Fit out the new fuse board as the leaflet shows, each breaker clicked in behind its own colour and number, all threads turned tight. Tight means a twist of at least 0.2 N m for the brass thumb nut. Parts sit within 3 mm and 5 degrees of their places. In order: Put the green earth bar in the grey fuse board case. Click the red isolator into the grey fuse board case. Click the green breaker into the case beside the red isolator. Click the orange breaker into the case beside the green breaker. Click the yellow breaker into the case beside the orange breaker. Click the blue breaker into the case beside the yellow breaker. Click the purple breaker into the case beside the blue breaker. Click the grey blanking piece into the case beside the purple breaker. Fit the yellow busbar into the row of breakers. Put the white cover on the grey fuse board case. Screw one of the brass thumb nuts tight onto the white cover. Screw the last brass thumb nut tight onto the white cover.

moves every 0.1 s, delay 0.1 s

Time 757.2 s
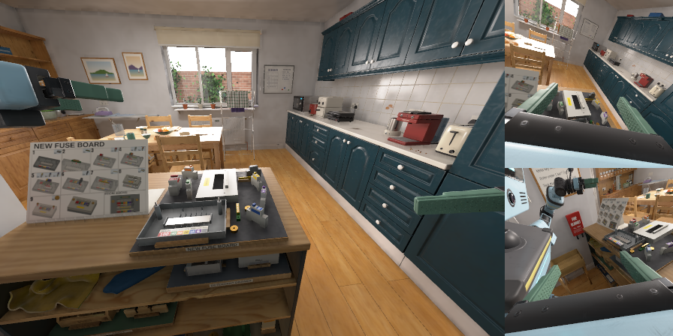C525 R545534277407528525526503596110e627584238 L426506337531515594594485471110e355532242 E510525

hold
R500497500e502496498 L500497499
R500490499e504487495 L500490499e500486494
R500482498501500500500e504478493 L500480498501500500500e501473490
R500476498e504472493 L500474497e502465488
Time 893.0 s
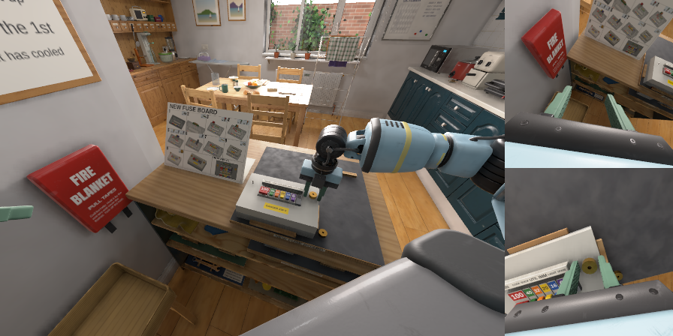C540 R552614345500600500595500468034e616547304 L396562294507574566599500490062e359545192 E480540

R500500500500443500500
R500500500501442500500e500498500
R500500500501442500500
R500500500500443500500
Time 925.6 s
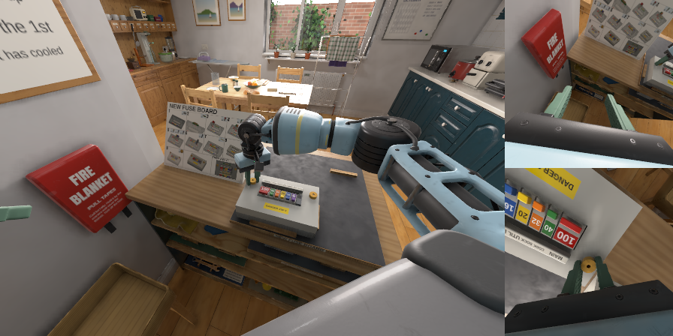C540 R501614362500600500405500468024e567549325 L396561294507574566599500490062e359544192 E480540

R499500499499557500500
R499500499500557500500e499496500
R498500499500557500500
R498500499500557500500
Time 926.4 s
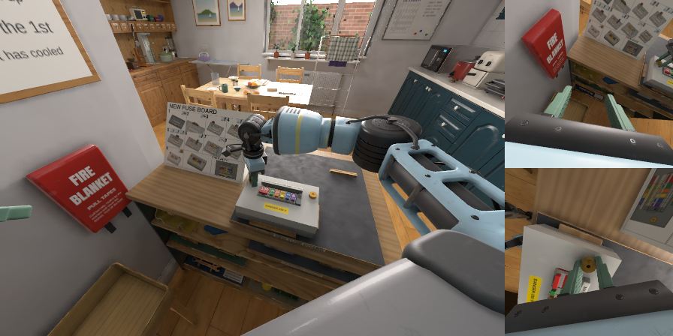C540 R501614362501600500485500599024e567548325 L396561294507574566599500490062e359544192 E480540

R497500501500557501500
R497500501500557501500
R497500502500558501500
R497500502500558501500
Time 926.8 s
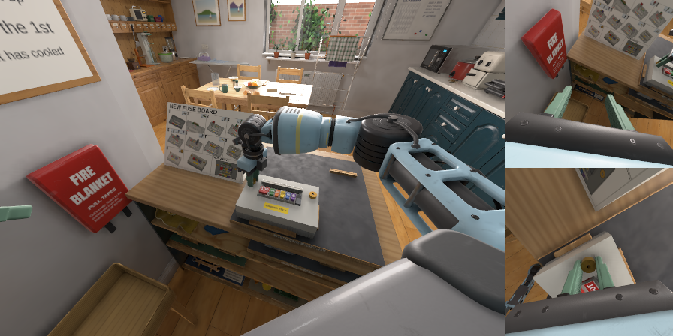C540 R501614361501600500566499575024e567547325 L396561294507574566599500490062e359544192 E480540

R497500502500557500500
R498500503500557500500e498496500
R498500503501558500500
R498500503501558500500
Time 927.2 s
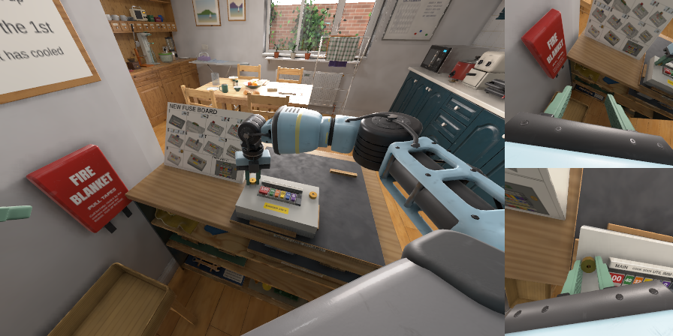C540 R501614361501600499600499509024e566547325 L396561294507574566599500490062e359544192 E480540

R499500502500557500500
R499500502500557500500
R499500502500558500500
R500500502500558500500e499495500
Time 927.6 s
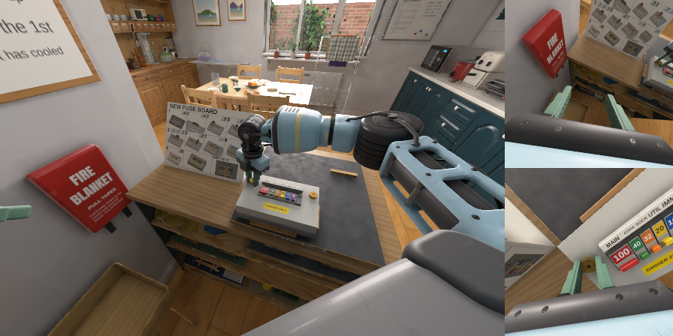C540 R501614361501600499562499422024e567546325 L396561294507574566599500490062e359544192 E480540

R500500501500557500500
R500500501500553500500
R500500501500533500500
R500500500500512500500
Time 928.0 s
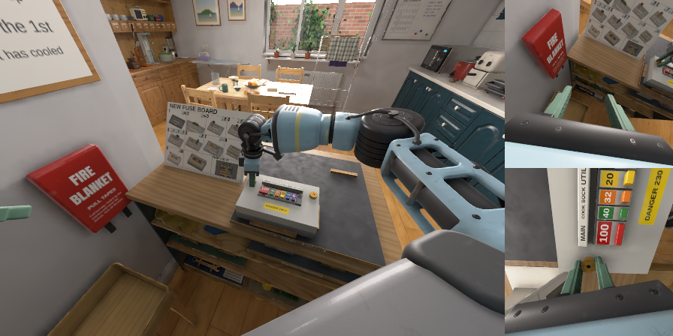C540 R501614362500600500494500400024e566545325 L396561294507574566599500490062e359544192 E480540

hold
hold
R500500500500493500510
R500500500500483500500
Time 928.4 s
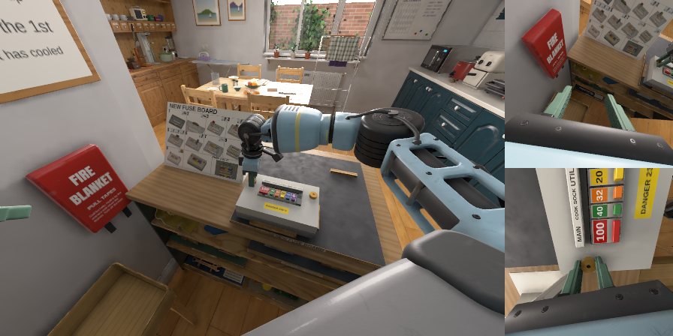C540 R501614362500600500484500401024e566545325 L396561294507574566599500490062e359544192 E480540

R500500500500466500500
R501500500500451500500
R501500500500445500500
R500500500501443500500e500499500
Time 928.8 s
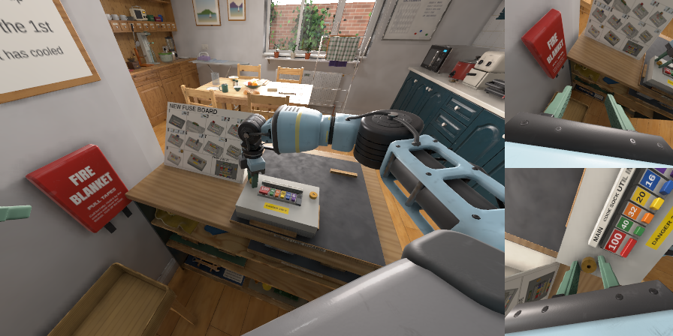C540 R501614362500600499541499409034e566546325 L396561294507574566599500490062e359544192 E480540

R500500500501442500500
R499500500500443500500
R500501500500443500500
R500500500500442500500
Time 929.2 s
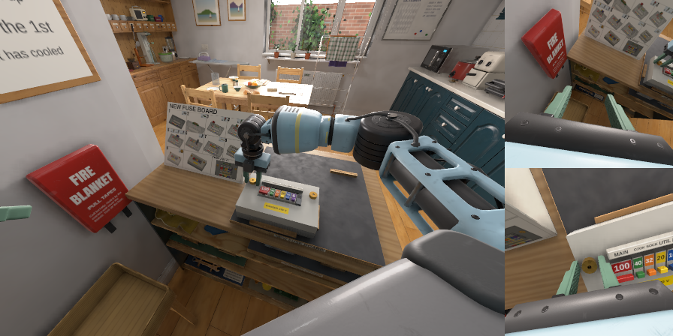C540 R501614362501600500596499472034e566546325 L396561294507574566599500490062e359544192 E480540

R500500500500442500500
R500500500500443500500
R500500500500443500500e500499500
R500500500500443500500
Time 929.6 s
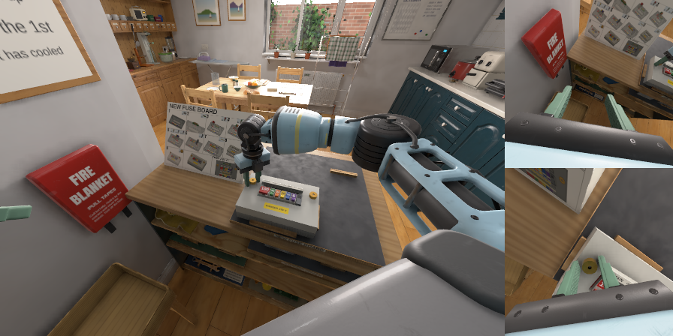C540 R501614362501600500588499547034e566548325 L396561294507574566599500490062e359544192 E480540

R500500500500443501500
R500500500500442501500
R500500501501442500500
R500500500501443500500
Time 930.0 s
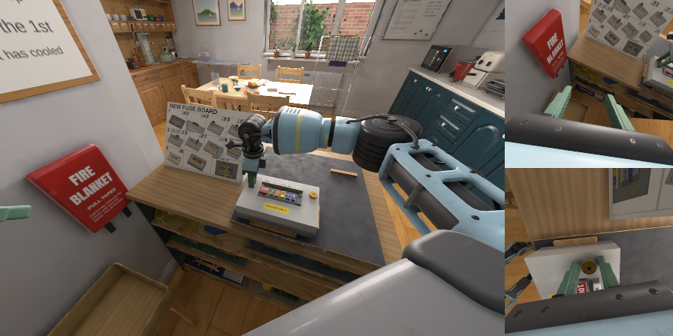C540 R501614362500600500521500598034e567548325 L396561294507574566599500490062e359544192 E480540

R500500500500443500500e501498499
R500500500500442500500
R499500500500443500500
R500501500500443500500
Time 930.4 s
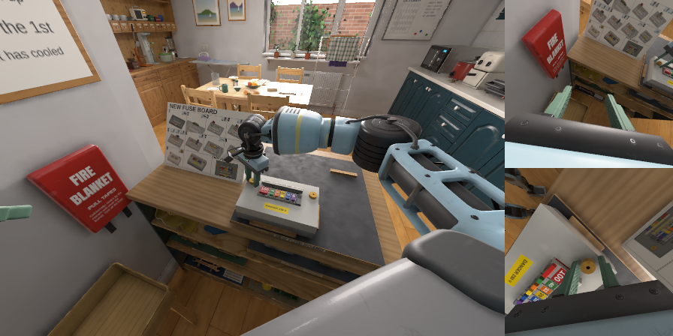C540 R501614362500600500430500572034e567548325 L396561294507574566599500490062e359544192 E480540

R500500500500442500500
R500500500500443500500
R500500500500443500500
R500500500500442500500e500498500
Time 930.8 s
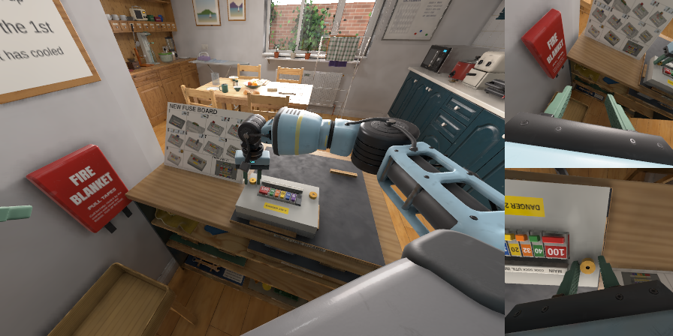C540 R501614362500600500400500493034e567549325 L396561294507574566599500490062e359544192 E480540

R500500500501442500500
R500499500501447500500
R500500500500467500500
hold
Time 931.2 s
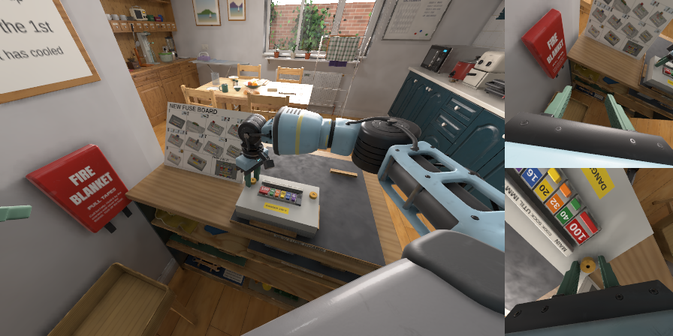C540 R501614362500600500431500427034e567549325 L396561294507574566599500490062e359544192 E480540

hold
R500500500500500500500
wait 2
R501500500500507500466
R500500500500517500500
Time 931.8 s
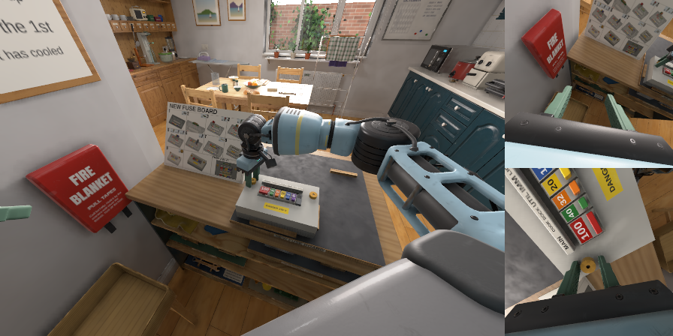C540 R501614362500600500438500421033e567549325 L396561294507574566599500490062e359544192 E480540

R500500500500534500500
R499500500500549500500
R499500499499555500500e499497500
R499500499499557500500
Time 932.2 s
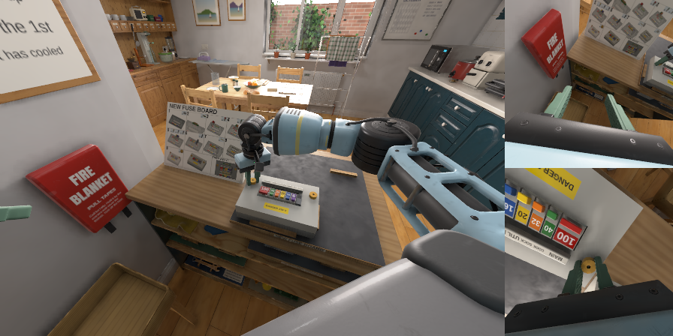C540 R501614362500600500405500468023e567549325 L396561294507574566599500490062e359544192 E480540

R499500499500558500500
R499500499500557500500
R498500499500557500500
R498500499500557500500
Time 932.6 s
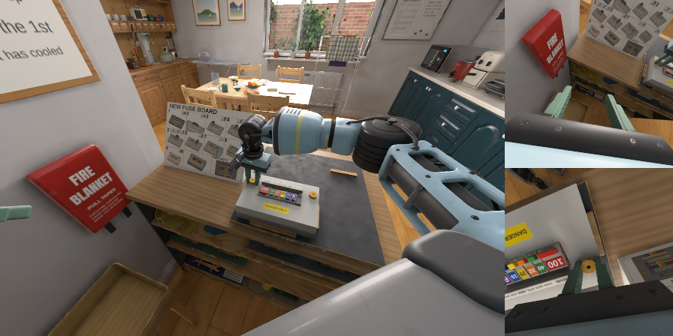C540 R501614362501600500415500552023e567549325 L396561294507574566599500490062e359544192 E480540

R498500499499557500500e498497500
R498500500499558500500
R498500500500558500500
R498500500500557500500
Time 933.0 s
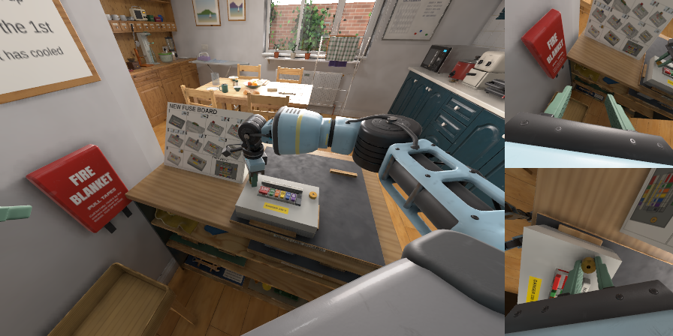C540 R501614362501600500475500597023e567548325 L396561294507574566599500490062e359544192 E480540

R497500500500557501500
R497500501500557501500
R498500501500558500500e498496500
R498500501500558500500
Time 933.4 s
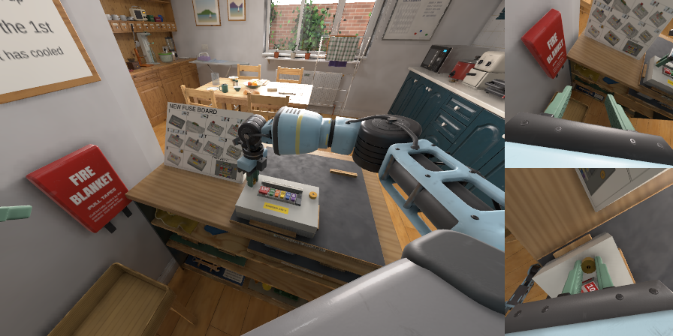C540 R501614362501600500557500582023e567548325 L396561294507574566599500490062e359544192 E480540

R498500501500557500500
R498500501500557500500
R498500502500558500500
R498500502500558500500
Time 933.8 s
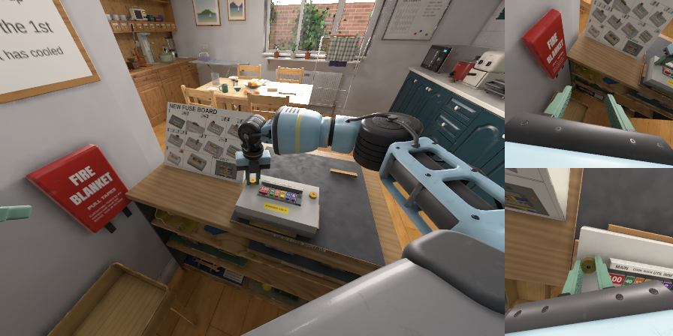C540 R501614361501600500600499498023e567547325 L396561294507574566599500490062e359544192 E480540

R499500502500557500500e500496499
R499500501500557500500
R499500501500558500500
R499500501500558500500
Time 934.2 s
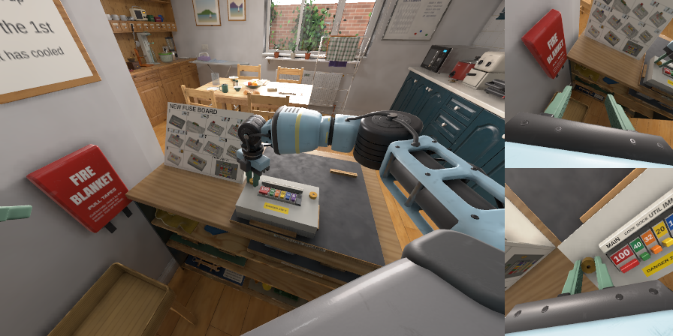C540 R501614362501600500563499422023e566546325 L396561294507574566599500490062e359544192 E480540

R499500501500557500500
R500500501500554500500
R500500501500534500500
hold
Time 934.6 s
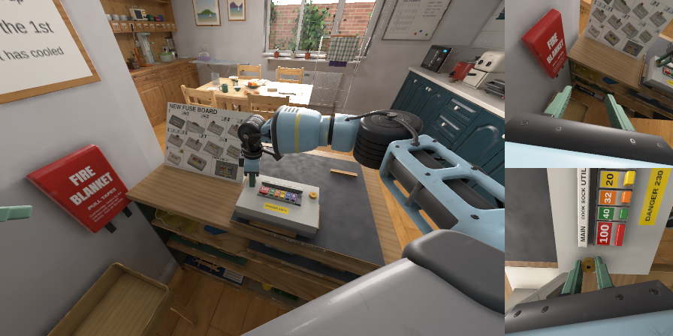C540 R501614362501600500487500401023e566546325 L396561294507574566599500490062e359544192 E480540

hold
hold
R500500500500494500511e500497500
R500500500500484500500
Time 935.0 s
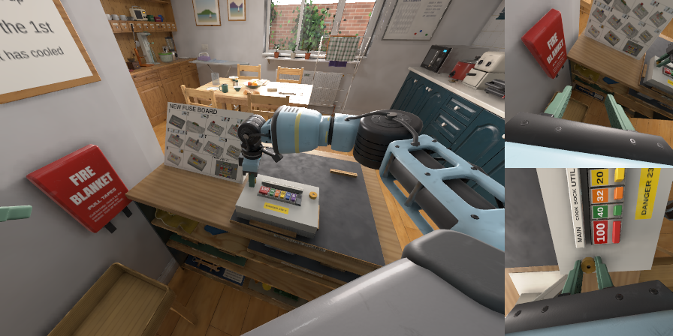C540 R501614362501600500485500401023e566546325 L396561294507574566599500490062e359544192 E480540

R500500500500468500500
R500500500500453500500
R500500500500446500500
R500500500500445500500
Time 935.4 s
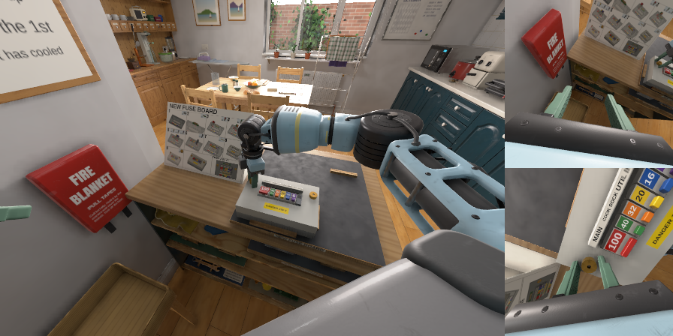C540 R501614362501600500529500404034e566545325 L396561294507574566599500490062e359544192 E480540

R500500500500445500500
R500500500500445500500e500499500
R500500500500445500500
R500500500500445500500
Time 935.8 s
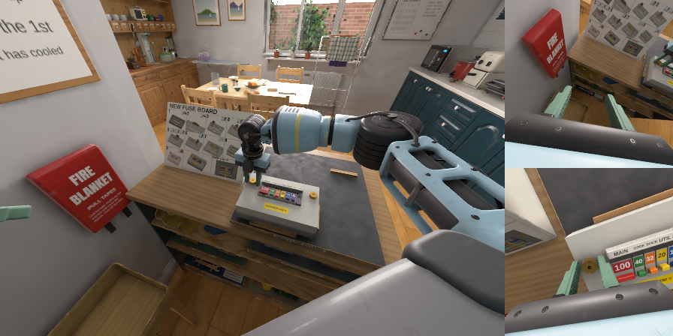C540 R501614362501600500594499467034e566546325 L396561294507574566599500490062e359544192 E480540

R500500500500446500500
R500500500500446500500
R500501500500445500500
R500501500500445500500
